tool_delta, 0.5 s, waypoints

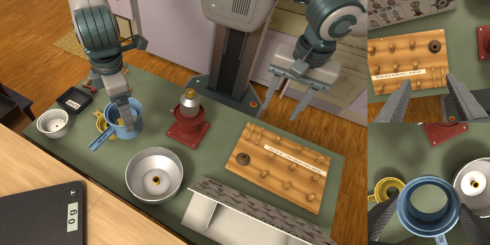R -162 514 399, 0 100 0, 43 0 -90, 106. L 260 470 380, 0 100 0, -87 0 49, 63. Base. Camera 716, 1 82 58, 100 -2 0

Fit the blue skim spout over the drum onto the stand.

R569504444500500426494 L500500500500500500500 B500500500
